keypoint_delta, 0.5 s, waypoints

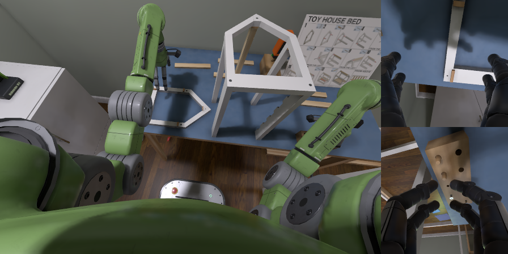R 534 562 223, 32 94 -12, 34 0 94, 17, tips 19 -17 147, 18 16 146, -18 16 147, -18 -16 147. L -129 543 539, 0 100 3, -4 3 -100, 126, tips 19 73 147, 18 -73 146, -18 -73 146, -18 73 147. Base. Camera 642, 0 90 44, 100 0 0

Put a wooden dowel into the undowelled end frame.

R501521499501499497504498506t500500500i500500500m500500500r500499500 L500501500499499500499499500t500500500i500500501m500500501r500500500 B500500500
